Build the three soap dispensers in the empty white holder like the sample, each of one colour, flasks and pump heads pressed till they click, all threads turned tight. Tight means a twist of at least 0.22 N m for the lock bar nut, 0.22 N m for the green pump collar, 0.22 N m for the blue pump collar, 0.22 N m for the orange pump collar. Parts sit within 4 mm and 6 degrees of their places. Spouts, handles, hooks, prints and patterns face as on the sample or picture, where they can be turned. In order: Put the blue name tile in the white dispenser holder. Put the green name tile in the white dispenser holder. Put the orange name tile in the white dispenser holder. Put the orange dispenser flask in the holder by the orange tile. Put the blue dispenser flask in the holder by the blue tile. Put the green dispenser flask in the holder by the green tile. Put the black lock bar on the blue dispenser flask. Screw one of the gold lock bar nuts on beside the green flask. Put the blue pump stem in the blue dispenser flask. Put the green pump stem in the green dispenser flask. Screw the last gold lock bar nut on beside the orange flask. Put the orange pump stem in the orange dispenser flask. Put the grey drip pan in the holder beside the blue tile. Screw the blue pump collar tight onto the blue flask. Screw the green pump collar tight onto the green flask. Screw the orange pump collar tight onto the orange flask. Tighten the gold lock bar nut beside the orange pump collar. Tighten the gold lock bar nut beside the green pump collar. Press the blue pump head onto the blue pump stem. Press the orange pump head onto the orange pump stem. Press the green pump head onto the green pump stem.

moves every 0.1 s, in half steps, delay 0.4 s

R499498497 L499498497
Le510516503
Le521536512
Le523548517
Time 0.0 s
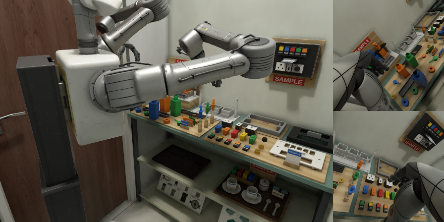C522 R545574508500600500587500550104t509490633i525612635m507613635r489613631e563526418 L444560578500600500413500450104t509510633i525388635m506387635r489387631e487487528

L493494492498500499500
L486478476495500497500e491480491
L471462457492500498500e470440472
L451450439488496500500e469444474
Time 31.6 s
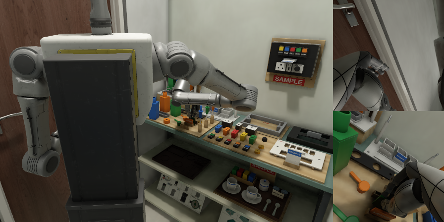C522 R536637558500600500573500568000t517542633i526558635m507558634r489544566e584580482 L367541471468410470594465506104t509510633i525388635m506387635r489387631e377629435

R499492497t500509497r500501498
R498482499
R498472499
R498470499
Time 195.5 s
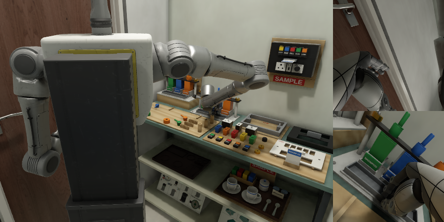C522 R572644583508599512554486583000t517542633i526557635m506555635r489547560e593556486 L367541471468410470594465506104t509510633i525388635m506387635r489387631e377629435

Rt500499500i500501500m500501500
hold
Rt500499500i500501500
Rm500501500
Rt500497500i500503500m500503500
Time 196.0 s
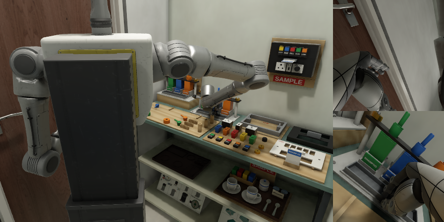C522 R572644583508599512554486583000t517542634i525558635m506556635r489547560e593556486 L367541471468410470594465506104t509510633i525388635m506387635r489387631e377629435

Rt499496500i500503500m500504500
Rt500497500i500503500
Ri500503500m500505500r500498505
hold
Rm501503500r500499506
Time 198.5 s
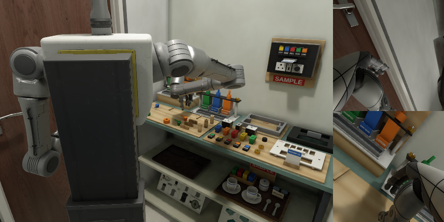C522 R523632592505600506558492581049t513518634i525584635m507583635r489543571e573565511 L367541471468410470593465506104t509510633i525388635m506387635r489387631e377629435

R394494519499502502500
R394494519499502502500e410512547
R394494519498502504500e407506545
R394494519498502504500e403506540
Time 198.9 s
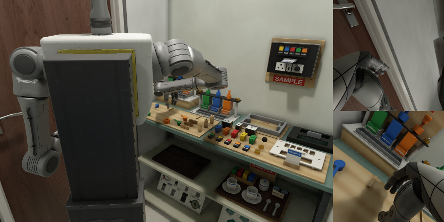C522 R503631596504600504559494580049t513518634i525584635m507583635r489543571e561568520 L367541471468410470593465506104t509510633i525388635m506387635r489387631e377629435

R396494518499502502500e401504535
R396496518497502501500e395502529
R398502519499502502500e394502522
R409510516499502502500e401502514
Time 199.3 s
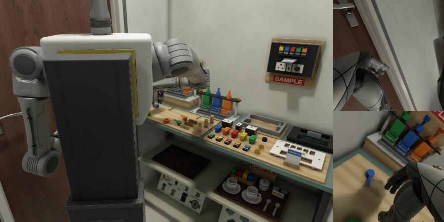C522 R480630600502600502561497579049t513518634i525584635m507583635r489543571e541572530 L367541471468410470593465506104t509510633i525388635m506387635r489387631e377629434

R437520511499502502500e428504506
R466524504
R488514500
R501504498501500503500
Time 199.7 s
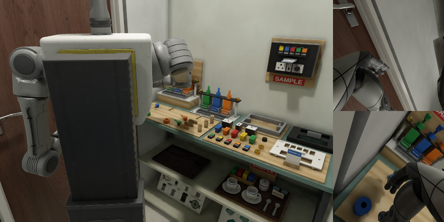C522 R458631604501600500562499578049t513518634i525584635m507583635r489543571e519572536 L367541471468410470593465506104t509510633i525388635m506387635r489387631e377629434

hold
hold
hold
hold
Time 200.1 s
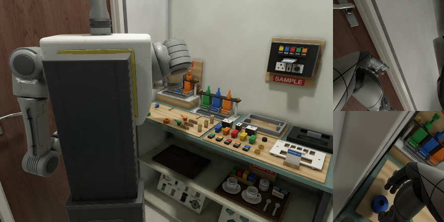C522 R450635605501600499563500578049t513518634i525584635m507583635r489543571e508573536 L367541471468410470593465506104t509510633i525388635m506387635r489387631e377629435

hold
R504498497
hold
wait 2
R501508498
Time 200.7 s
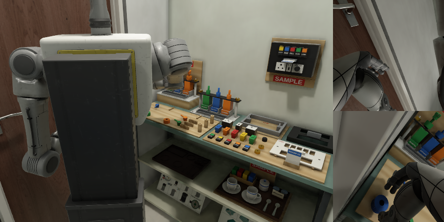C522 R451635605500600500563500578049t513518634i525584635m507583635r489543571e509574536 L367541471468410470593465506104t509510633i525388635m506387635r489387631e377629435

R503520499
R503524499
R502524496503500499500t500503500i500499500m500498500
R502524496t501506500i500496500m500495500
R503522499
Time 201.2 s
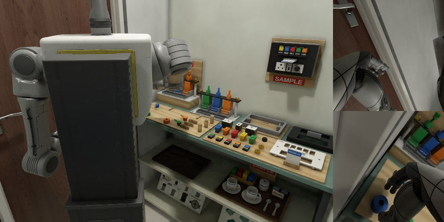C522 R451637605500600499563501578049t513518634i525584635m507583635r489543571e509575536 L367541471468410470593465506104t509510633i525388635m506387635r489387631e377629435

R501510498t501504500i500496500m500495500
Rt501504500i500496500m500495500
R501498498i500496500m500495500
Rt500499500i500496500m500498500
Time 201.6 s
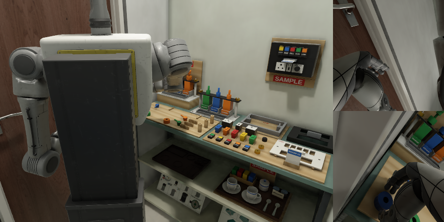C522 R451642605500600500563499578043t514522634i525582635m507580635r489543571e507577534 L367541471468410470593465506104t509510633i525388635m506387635r489387631e377629435

Ri500496501m500501500
Rm500501500
R501494498i500499500
R504478497t501506499i500499499m500496499
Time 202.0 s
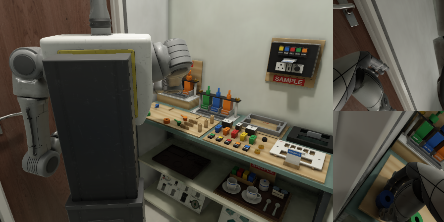C522 R451643605500600501563499578036t514525634i525577635m507576636r489543571e507578534 L367541471468410470593465506104t509510633i525388635m506387635r489387631e377629435

R511460497t501512498i499496498m500493498r500500497
R536448497t501511498m500494498e543474510
R562446495500498500500t501510498i499495499r500500497
R585452494t501512498i500495499m500495499r500500497
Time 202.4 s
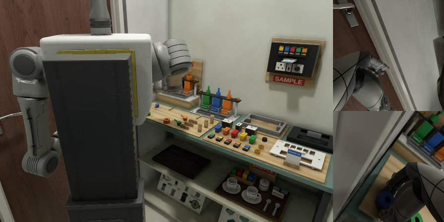C522 R451643605500600501563499578037t514522634i526575636m507577636r489543571e507577534 L367541471468410470593465506104t509510633i525388635m506387635r489387631e377629435

R600460493497498501500t501513498i500494499m499494499r500500497
R605464496t501513497m499494498r500500497e595476486
R605466496498498499500t501513498i499493499r500501497e591472484
R603466495t500513497r500501497e588474477
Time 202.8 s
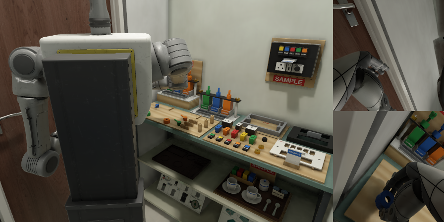C522 R460632605500600501562499578033t514525634i525575635m507575635r489543568e522572535 L367541471468410470593465506104t509510633i525388635m506387635r489387631e377629434

R603466495500498500500t500513497r500501497e586474472
R601464494t500513497m500494498r500501497e581470469
R604466493t500513497e577468467
R603464495500498500500t500513497r500501499e574466465
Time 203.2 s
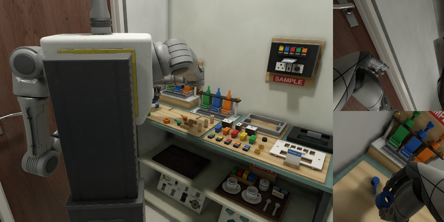C522 R480626605500600500561500579033t514526634i526575635m506575635r489544565e538569533 L367541471468410470594465506104t509510633i525388635m506387635r489387631e377629434

R601466494t500508498i499495499m500496499r499502499e569466462
R601466494t500510498m500495499e563466460
R601466494501498498500t500509498m500496499e563462457
R601466494t500510498
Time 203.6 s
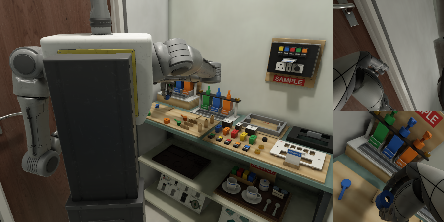C522 R505617604500600501560500580033t514525634i526574635m506574635r489545561e561560524 L367541471468410470594465506104t509510633i525388635m506387635r489387631e377629435

R601464494498498499500t500511498m500495499
R601464494t500512497i500494498m500495498
R601464494500498500500t500513497i499493498m500494498
R601466494t500513497e539458458
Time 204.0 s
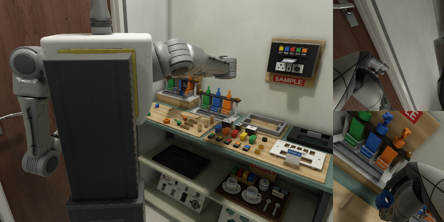C522 R525611604500600501559499581033t514525634i525574635m506575635r488547560e571554517 L367541471468410470594465506104t509510633i525388635m506387635r489387631e377629434

R601464494t500513497
R600462493503498499500t500513497
R601464494t499513497
R597474494501498498500t499513497
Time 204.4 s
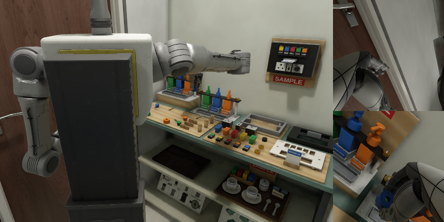C522 R547604603500600500558500582033t514525634i526574635m507574635r488547560e582546507 L367541471468410470594465506104t509510633i525388635m506387635r489387631e377629435

R588484494t499513497
R559500496t499513497
R530514499t499513497
R511512497t499513497
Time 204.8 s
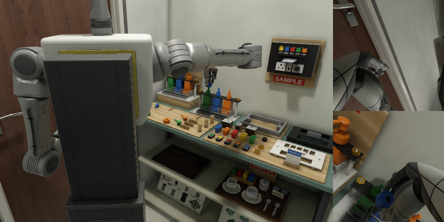C522 R570597603500600501557499582033t514525634i525574635m507574635r488547560e590538498 L367541471468410470594465506104t509510633i525388635m506387635r489387631e377629435

R502502496t499513497
Rt499513497
Rt499513497
Rt499513497
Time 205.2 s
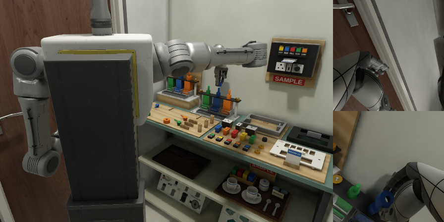C522 R584598602500600501556499583033t514525634i525574635m507574635r488547560e592537494 L367541471468410470594465506104t509510633i525388635m506387635r489387631e377629435

Rt499513497
R496498500t498513497
R494496499t498513497
Rt498513497i500494499
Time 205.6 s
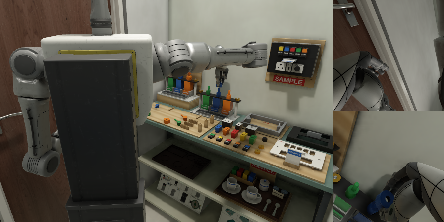C522 R584598602501600501556499583033t514525634i525574635m507574635r488547560e592537494 L367541471468410470594465506104t509510633i525388635m506387635r489387631e377629435

Rt498513497
Rt498513497
Rt498508499i499496499m500496499
R498502499498498499500t497508499
R500510500495498497500t497508499
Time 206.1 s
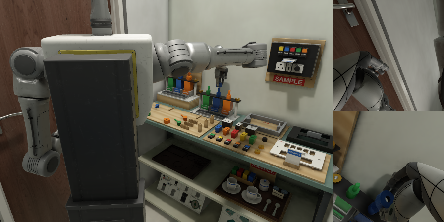C522 R584598602501600501556499583033t514525634i525574635m507574635r488547560e592537494 L367541471468410470594465506104t509510633i525388635m506387635r489387631e377629435

R497518501495498497500t498509498i500496499
R496524500496500498500t498509498
R499526497t498509498e494508511
R500526496t497509498
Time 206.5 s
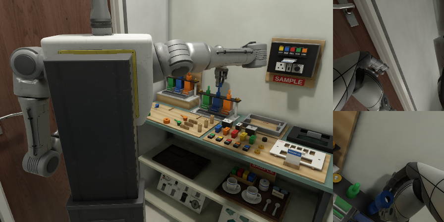C522 R584599602501600500556499583034t514524634i525574635m507574635r488547560e592537495 L367541471468410470594465506104t509510633i525388635m506387635r489387631e377629435

R497524496t497509498
R497524496t497509498
R499518497t497509498
R499516497t497509498
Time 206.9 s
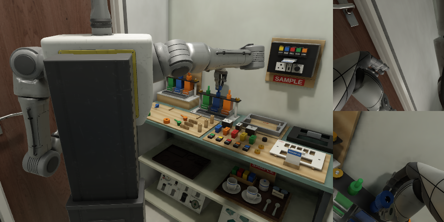C522 R584604603502600497556501583033t514525634i526574635m507574635r488547560e591539496 L367541471468410470594465506104t509510633i525388635m506387635r489387631e377629435

R499512497t497509498
Rt497509498
Rt497510498i499495499
Rt497511498
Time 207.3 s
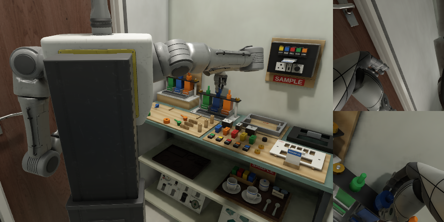C522 R584609603502600497556501583033t514525634i526574635m507574635r488547560e590541496 L367541471468410470594465506104t509510633i525388635m506387635r489387631e377629434

Rt497512497i499494499m500495498
R496498495t499506499i500497499m500497499
R495498493502500501500t500499500i501500500m500500501
R492498489503500504500i500501500m500501500
R492496486t500498500
R492496486501500503500i499499500m500499499
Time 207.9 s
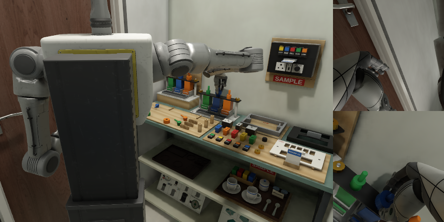C522 R584611603503600498556501583033t514525634i526575635m507574635r488547560e590542496 L367541471468410470594465506104t509510633i525388635m506387635r489387631e377629434

R489496487503500504500t500498500i499498499m500498499
R497496480t499495500i499500499m500500499
R512498470t499492500i499503499m500504499r500498505
R518498460t499492500i499502499m499504498r501497507
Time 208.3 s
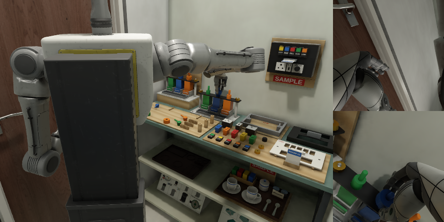C522 R584610601501600499556500583038t514524634i526579636m507579636r488547560e591542495 L367541471468410470594465506104t509510633i525388635m506387635r489387631e377629434

R513498455t499495500r501498508
R502496460m500502500r500499506
R490496465i499493500r500499504
R475498470i499492500r500499503
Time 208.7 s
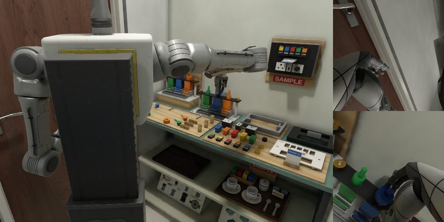C522 R585610599500600500556500583050t514520634i527588635m507583636r488547561e593541492 L367541471468410470594465506104t509510633i525388635m506387635r489387631e377629434

R464498478i500492500
R455496491i501493500
R450498507500498500500
R452498521i502500501
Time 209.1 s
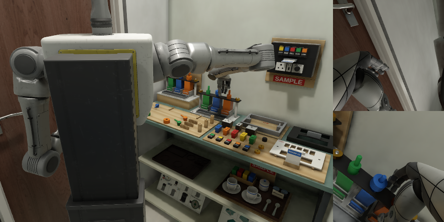C522 R586610590499600500556500583058t513515634i525590635m507587635r489544570e597537484 L367540471468410470594465506104t509510633i525388635m506387635r489387631e377629434

R460498531i501502501
R468502537i500503500e482514538
R482504545i500503500m502509502e480512541
R499504543i500503500m502512503e482516533
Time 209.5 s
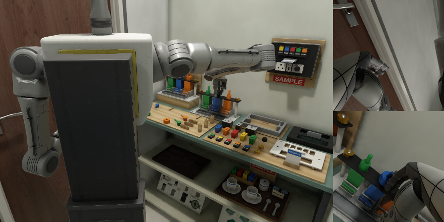C522 R577610589500600500556500583053t513515634i525582635m505585635r489543571e595539487 L367541470468410470594465506104t509510633i525388635m506387635r489387631e377629435

R512504536m501514503
R525502525m500513502
R534498512
R538494498
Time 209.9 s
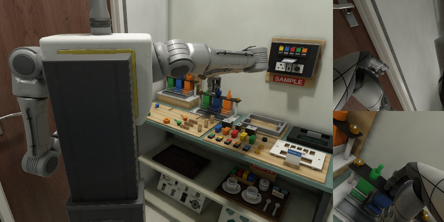C522 R571610595500600501556499583050t513515634i525585635m507578633r489543571e592542493 L367541470468410470593465506104t509510633i525388635m506387635r489387631e377629435

R537494486m499497500
R538496477m499494499
R533498470m499494499
R526498464
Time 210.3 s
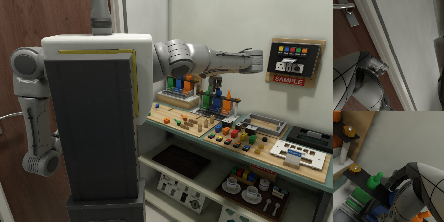C522 R576611602499600500556501583059t513515634i526587636m508593636r489543571e590543496 L367541471468410470594465506104t509510633i525388635m506387635r489387631e377629435

R516498459i499495500
R503498458
R487498461i499492499
R473498469i499492499
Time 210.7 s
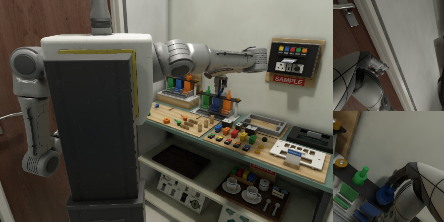C522 R584611598500600500555500583059t513515634i527591636m507588635r489543571e593541491 L367541471468410470594465506104t509510633i525388635m506387635r489387631e377629435

R463498480i499492499
R454498493i500495500
R450498507i501499500e491510520
R454498521i502501500e486510533
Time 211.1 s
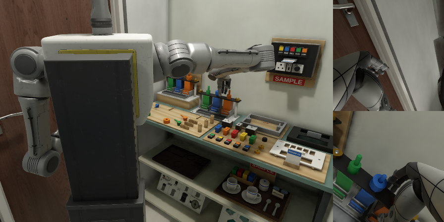C522 R586611590500600500556500583058t513515634i525590636m506587635r489543571e596538485 L367540471468410470594465506104t509510633i525388635m506387635r489387631e377629435

R461500529i501503500e483520534
R470502538i501504501e481522540
R483504543i500504501m502508502e480522537
R496504544m503512503e481516535
